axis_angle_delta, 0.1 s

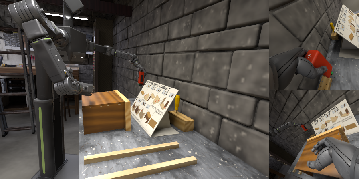R 283 -278 249, -47 85 -22, 88 45 -13, 30, tips 12 18 104, 18 61 105, 3 61 106, -10 62 102, -23 63 92. L 581 304 271, 4 -11 -99, -96 28 -7, 30, tips 35 -19 102, 16 -66 105, 4 -58 104, -9 -36 47, -18 -35 42. Base. Camera 605 -1073 406, -6 98 -19, 100 7 5

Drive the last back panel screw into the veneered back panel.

right position: 0.0 0.0 0.0; thumb: 0.0 0.0 0.0; index: 0.0 0.1 0.0; middle: 0.0 0.1 0.0; ring: 0.0 0.0 0.0; little: 0.0 0.0 0.0
left position: 4.2 4.9 -2.0; rotation: 0.00 0.01 1.00 10.5; gripper: 1.6; thumb: -0.6 -2.9 -1.1; index: 0.1 1.6 -0.3; middle: 0.0 1.2 -0.5; ring: 0.0 0.0 0.0; little: 0.0 0.0 0.0
base: 0.0 0.0 0.0
